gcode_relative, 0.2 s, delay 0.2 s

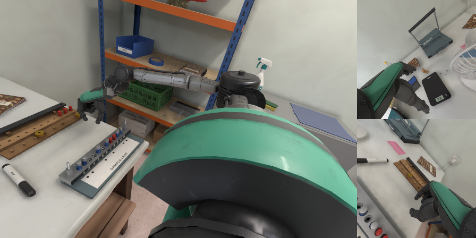R 505 -478 832, 4 2 -100, 96 29 4, 15, tips 15 26 125, 15 68 125, 7 44 74, -10 40 66, -22 39 60. L 516 242 1132, 0 0 -100, -100 0 0, 96, tips 15 12 123, 21 -106 124, 4 -106 125, -13 -107 122, -28 -104 102. Base. Head -72 30. Camera 129 -86 1226, 15 -82 -55, -93 -31 22

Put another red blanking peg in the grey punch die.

T1 G91 G1 X44.5 Y-3.9 Z-0.5 A0.0 B0.1 C-1.1 S14.4
